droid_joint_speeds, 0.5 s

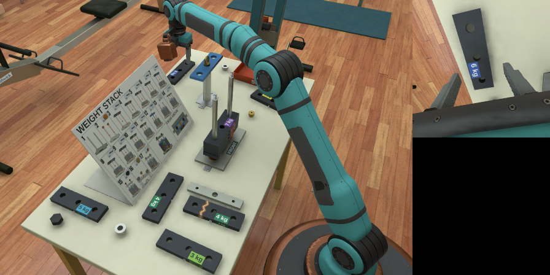R joints -17 41 53 0 86 -116, 994 289 86, 0 0 -100, -72 -69 0, 74. Base. Camera -282 629 914, 67 -24 -71, -34 -94 0

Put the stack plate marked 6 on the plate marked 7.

[0.00, 0.02, 0.02, -0.01, -0.04, 0.02, 0.32, 0.000, 0.000, 0.000]
